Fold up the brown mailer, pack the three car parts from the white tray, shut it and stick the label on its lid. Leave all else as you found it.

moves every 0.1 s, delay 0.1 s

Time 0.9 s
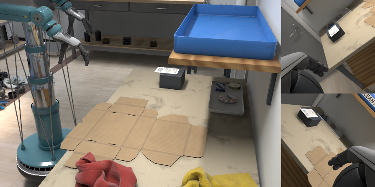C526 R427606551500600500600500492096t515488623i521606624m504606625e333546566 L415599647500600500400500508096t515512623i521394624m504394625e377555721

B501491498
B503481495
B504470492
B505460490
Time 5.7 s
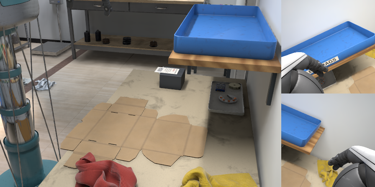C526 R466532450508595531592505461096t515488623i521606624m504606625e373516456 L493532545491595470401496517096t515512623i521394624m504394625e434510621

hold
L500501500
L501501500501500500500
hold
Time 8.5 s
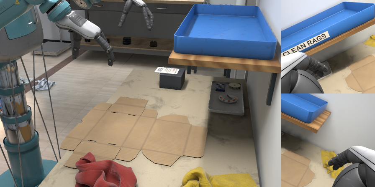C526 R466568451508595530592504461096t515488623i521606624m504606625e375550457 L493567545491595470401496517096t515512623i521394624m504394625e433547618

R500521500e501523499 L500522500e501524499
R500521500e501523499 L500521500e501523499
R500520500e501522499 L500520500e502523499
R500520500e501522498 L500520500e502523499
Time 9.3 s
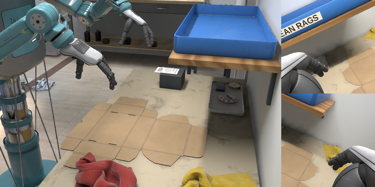C526 R466586451508595530592504461096t515488623i521606624m504606625e376570456 L494586545491595470401496517096t515512623i521394624m504394625e434568618

R500522499e500523498 L500522500e502524499
R500521500e501523498 L500521500e502523499
R500519500e501522498 L500519500e503523499
R500521500e501523498 L500521500e503524499
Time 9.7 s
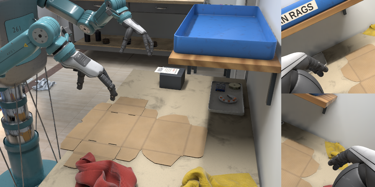C526 R466594451508595530592504461096t515488623i521606624m504606625e376579455 L493595545491595470401496517096t515512623i521394624m504394625e435578617

R500521500e501523498 L500521500e503524498
R500521500e501523498 L500521500500500501500e503524498
R500521500e501523497 L500521500e503525498
R500521500e501524497 L500521500e503525498
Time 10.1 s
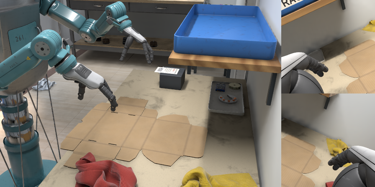C526 R466603451508595530592504461096t515488623i521606624m504606625e376589454 L494603545491595470401495516096t515512623i521394624m504394625e436589617

R500521500e501523497 L500521500e503525499
R500521500e501523497 L500521500e503525499
R500521500e501524497 L500521500e503526499
R500521500e501524497 L500521500e503526498
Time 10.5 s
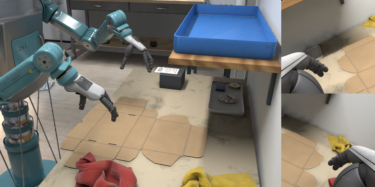C526 R466612451508595530592504461096t515488623i521606624m504606625e377599453 L494612545491595470401495517096t515512623i521394624m504394625e437600616

R500521500e501523497 L500521500e503526498
R500521500e501523497 L500521500e503526498
R500520500e501523497 L500520500e504526498
R500519500e502523497 L500518500e504525497
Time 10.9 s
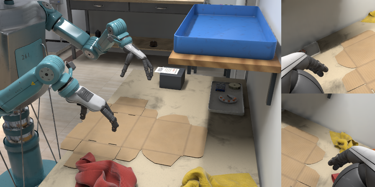C526 R466621451508595530592504461096t515488623i521606624m504606625e377609452 L493621545491595470401495517096t515512623i521394624m504394625e439611616

R500516500e502522496 L500516500e505524497
R500513500e502519496 L499513500e505522497
R499509500e501514497 L500510500500500499500e503517497
R499505500e500508498 L500505500e501510497
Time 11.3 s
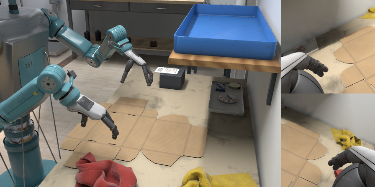C526 R466628451508595530592504461096t515488623i521606624m504606625e378618450 L493628545491595470401496517096t515512623i521394624m504394625e440621615

Le499505497
hold
hold
R501514499500500499500 L500514499e500501509
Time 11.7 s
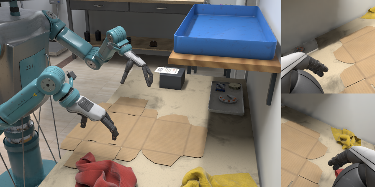C526 R466628451508595530592504461096t515488623i521606624m504606625e378620449 L493628545492595470401496517096t515512623i521394624m504394625e441624614

R501528499 L500528499e501502519
R500542499 L501542500e497507520
R500548498499500500500 L501548499e491514514
R500542499 L500542499
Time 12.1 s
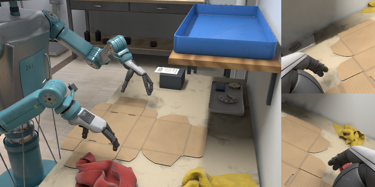C526 R466641450509595530592504461096t515488623i521606624m504606625e375624451 L494641545491595470401496517096t515512623i521394624m504394625e440625619

R500530500 L500529500
R500515501 L500515500
hold
hold
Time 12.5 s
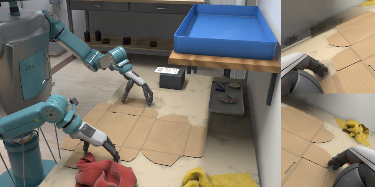C526 R466651450510595529592502461096t515488623i521606624m504607625e371629453 L494650544492595470401497517096t515512623i521394624m504394625e437630621

L500504500
R499503501 L499504500
R497503505 L495503501
R494502511 L492502505
R494502525 L491502519
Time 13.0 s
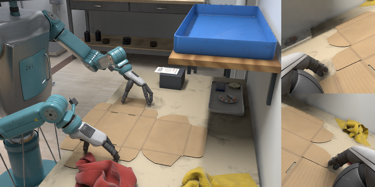C526 R466651451510595528592502461096t515488623i521606624m504608625e371629454 L493651545493595470401498516096t515512623i521394624m505392625e436630622

R496502537m499496501 L492502534
R497502544501499501500 L493502544500499502500m498503501
R497502547m500495502 L494502547
R497502547501498502500 L494502548501498502500m498504501
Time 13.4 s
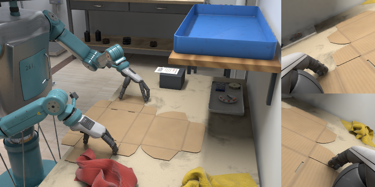C526 R464651464511595528592501461096t515488623i521606624m503608625e369633457 L490651556493595469401498516096t515512623i521394624m505392625e433633633

R498502547501498502500 L494502548
R498503547m501496501 L494502548
R497503546501498502500m501496501 L494503546501499502500m498503501e485493541
R497503540 L495503539
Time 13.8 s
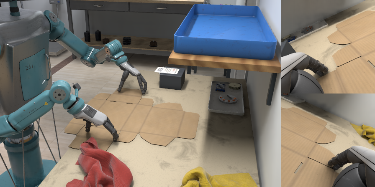C526 R463651483510595528593501462096t515488623i521606624m504607626e372637463 L487650576493595470401497515096t515512623i521394624m505393625e427633649

R498503530 L496502530
R499503517 L498502517501499502500m497503501
Rm500496501
L500503501
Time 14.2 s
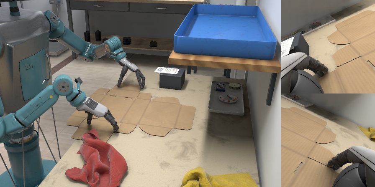C526 R462651495510595529593502463096t515488623i521606624m504607626e374640468 L485650588493595470401497514096t515512623i521394624m505394625e422630660

R500503502m500495500
R500501502t500502501i500498501 L500502501
R500491502t500508501i500492501m500491500 L500497498m498502501
R499478500t500512501i500489501m500487500 L500492495500500501500
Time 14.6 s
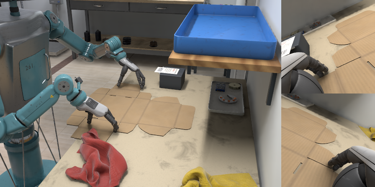C526 R462650495509595529593503464096t515489623i521604625m504604625e375640468 L485650588493595470401497514096t515512623i521394624m504395626e422630660

R499467495499499500500t500513501i500487500m500488500 L496486486503505499500m499500500
R498467488497499501500i500489500m500488500 L491485477506511497500m501498499
R497478479494498502500i500489500m500490500 L484489466511520495500m502498499
R497491472492497502500t500503498i500495500m500495500 L478495458515527493500
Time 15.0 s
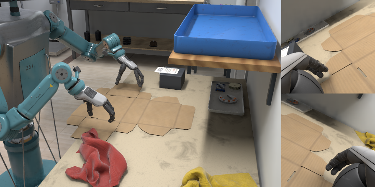C526 R461638492507596526594502465070t515503626i521588625m504588625e380635465 L483645581493597477403498524096t515512623i521394624m502395626e427629656

R496497468491496502500t500507499i500496500m500496500 L475498454517530492500
R496497468491496502500t500505500i500496500m500497500 L474499453518531491500
R496497468490497502500t500501500i500499500m500498500 L474500454518531491500
R495498468491497502500t500502500i500499500 L473500454517531492500
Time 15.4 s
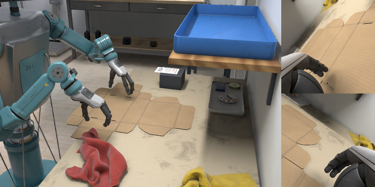C526 R460636478504599514595501470059t515509624i521582626m504583625e379630458 L473644563501600505423498563096t515512623i521394624m504394625e436627642

R495499469491497502500t500512499i500494499m500497499 L474500456516530492500
R496502472492497502500t500501500i500501500m500501500 L476501460515527493500
R498509481494498501500t500499500m500501500 L483504473511518495500
R499517490497499500500 L491506486507510498500
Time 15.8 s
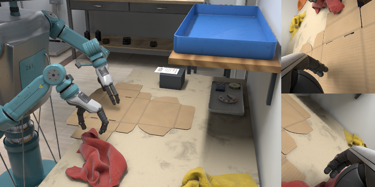C526 R458636465501600501596500474053t515514624i521580625m504582625e375626453 L463645546518595524453486587096t515512623i521394624m504394625e443622624

R499522497 L496508496505504500500
R500525499 L498510499503501501500
R500526500 L499511500502500501500
R500524500 L500510501502500501500
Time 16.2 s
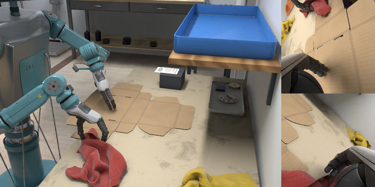C526 R458646464501600500597499474057t515511624i521583625m504583625e371628453 L461648544520593530458480589096t515512623i521394624m504394625e443621619

R500515500 L500507502502500501500
R501507500 L501507502
Li502500500
hold
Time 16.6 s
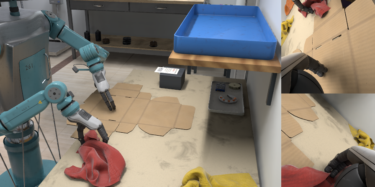C526 R458651464501600500597499474058t516510624i521583626m504583625e368630454 L461649544520593529459481589096t515512623i520394624m504394625e443622619

Rt499500500 Li503500500
Rt499501500
Rt499505500i500495500m500495500
Rt500505500
Rt500505500i500495500m500495500 Li503501501
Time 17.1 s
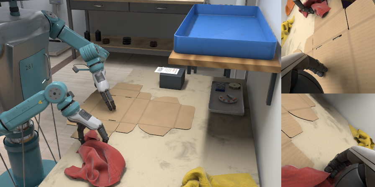C526 R458651464501600500597499474053t515512624i521581626m504580625e368630454 L461649544520594529459481589096t515512623i520394624m504394625e443622620

Rt500504500i500495500m500495500
Rt500504500i500495500m500495500
Rt500504500i500495500m500495500 Li503500500
Rt500504500i500494500m500495500 Li504500500
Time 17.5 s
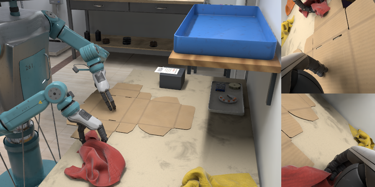C526 R458651464501600500597499474044t515516624i521575626m504574625e368630454 L461649544520594529459481589096t515512623i520395624m504394625e443622620

Rt500505500i500494500m500495500
Ri500494500m500495500
Rt500505500i500494500m500495500
Rt500506500i500494500m500495500
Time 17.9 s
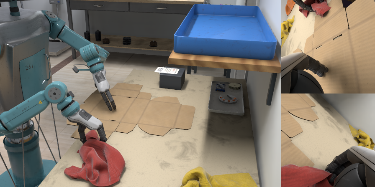C526 R458651464501600500597499474034t516519625i521568626m504569625e368630454 L462649544520594529459481589096t515512623i521395624m504394625e443622620

Ri500494500m500495500 Li503499500
Rt500507500i500494500m500495500
Rt499507500i500494500m500495500
Rt499507500i500493500m500494500
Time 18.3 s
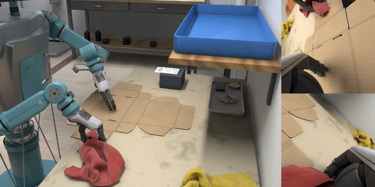C526 R458651464501600500597499474024t516523625i521561626m504564626e368630454 L461649544520594529459481589096t515512623i521394624m504394625e443622620

Rt500508500i500493500m500494500
Rt500508499i500493499m500494499
Rt500509499i500492499m500494500
Rt499509499i500493499m500494500
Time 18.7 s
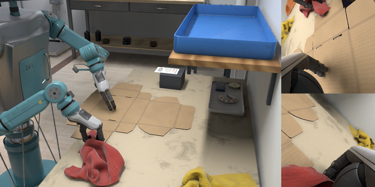C526 R458651464501600500597499474011t516529625i521553626m504557625e368630454 L461649544520594529459481589096t515512623i521394624m504394625e443622620

Rt499508499m500494499
Rt500503499i499495498m500493499
Rm500494499
Ri500499500m500494500
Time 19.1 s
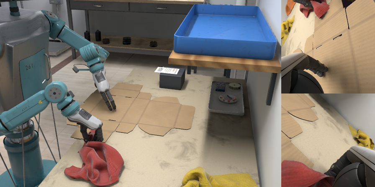C526 R458651464501600500597499474004t515531625i521547625m504552626e368630454 L461649544520594529459481589096t515512623i521394624m504394625e443622620

Rt501509498i500498499m500499499
Rt501515497i500495498m500498498
Rt501520495i499492497m500497497
R501499495i499492496
R501495487t502519494
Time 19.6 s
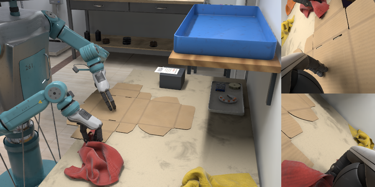C526 R458651464501600500597499474002t515531625i522546624m504551625e368630454 L461649544520594529459481589096t515512623i521394624m504394625e443622620

R502492481m501495498 Li503501501
R502492479i497491496
R503495476
R503497471 Li503503501
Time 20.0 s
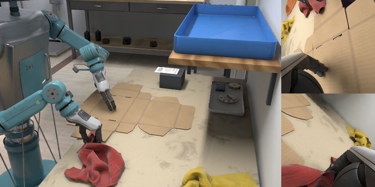C526 R458648458501600500597499474001t515534625i523548625m504551625e368628451 L461649544520594529459481589096t515512623i522392623m504394625e443622620

R503499468499500500500 Li502507503
R502499467 Li501510504
R503499466 Li500512505
R503499466 Li499513505
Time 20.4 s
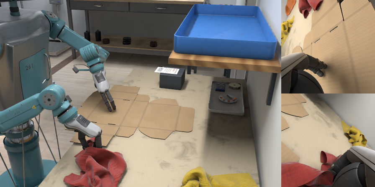C526 R459647446501600500597499475001t518534625i521549625m504550625e368625449 L461649543520594529459481589096t515512623i524387621m504394625e443622620

R503500467 Li499514505
R502500467 Li499513504
R502500468
R502502469 Li500512504
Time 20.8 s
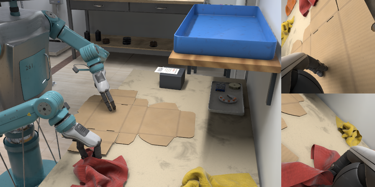C526 R461647434500600500597500475000t518534625i521549625m504550625e369622447 L461649543520594528459482589096t515512623i522392623m504394625e443622620

R502505472
R502508475 Li500512504
R501507482
hold
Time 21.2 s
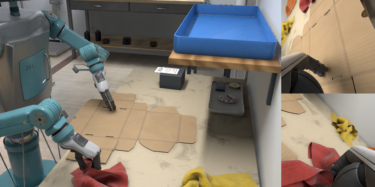C526 R461649423501600500597500475000t518534625i521549625m504550625e371619446 L461649543520594528459482589096t515512623i521395624m504394625e443622620

hold
R500501496
Li501508502
Li501507502
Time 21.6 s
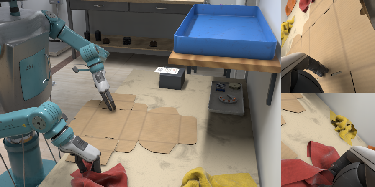C526 R462650422501600500597499475000t518534625i521549625m504550625e371619446 L461649543520594528459482589096t515512623i521396625m504394625e443622619

hold
Rt499521493i498486494m500495497 Li502504501
Rt500528488i498481491m500492495 L500509504
Rt500529488 L499511505i502503501
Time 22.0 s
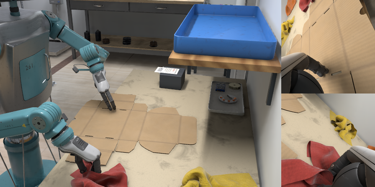C526 R462650421501600500597499475000t519534625i523548625m504549625e371619446 L461649543520594529459482589096t515512623i520398625m504394625e443622619

L499513507504499502500i502502501
R500502495i497481491 L499514507i503502501
R500502490 Li503503501
R499501486m502493497 Li504504501
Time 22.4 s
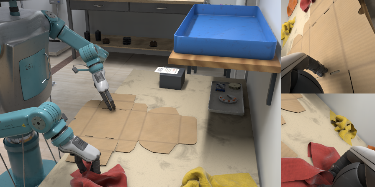C526 R462650421501600500597499475000t518534625i521548625m502549624e371619446 L461649544521594527459483590096t515512623i520394624m504394625e442622621

R499501483 L501513504
R498501481
R499501481m502493496 Li503507502
R499500482t499530488 Li503508503
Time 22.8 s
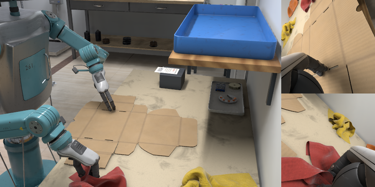C526 R461650417501600501597499475000t519534625i522548625m503549625e372618445 L461649544521594526459484590096t515512623i521392623m504392625e442623621

Li502509503
Li502510503m501504501
R499501494 Li501512504
hold
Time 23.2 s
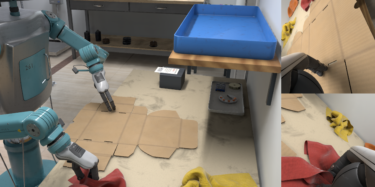C526 R461650414501600500597499475000t520534625i522548625m505549625e373617445 L461649544521594526459484590096t515512623i522391623m504392625e442623621

Li501512503
Li501512503m501504501
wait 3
R500499501 L500506506
R501499506 L500497504
R501499505 L500481495i502508502m500501500e512478484
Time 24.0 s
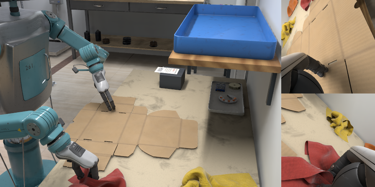C526 R461650415501600500597499475000t520534625i522548625m505549625e372617445 L461649544520594527459483590096t515512623i521397625m505396626e442623621

R501499503 L499465485i501501500m500498500e520461478
R500500502 L498462483i500491497e519458479
L498472487i499488497e513467485
L499485493e507481492
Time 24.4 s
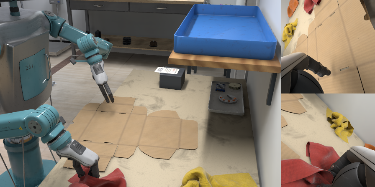C526 R461649416501600499597499474000t520534625i522548625m505548625e372617445 L460636539519593532459478588096t515512623i522403627m505394626e449610614

hold
hold
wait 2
R500500500 L501500500
hold
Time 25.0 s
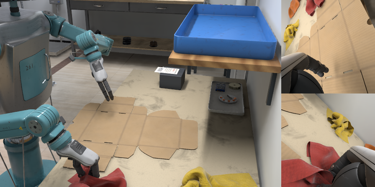C526 R461649416501600499597499474000t520534625i522548625m505548625e372618445 L460634538518593532459478588096t515512623i522396625m505394626e450605612

L501501501
hold
hold
hold
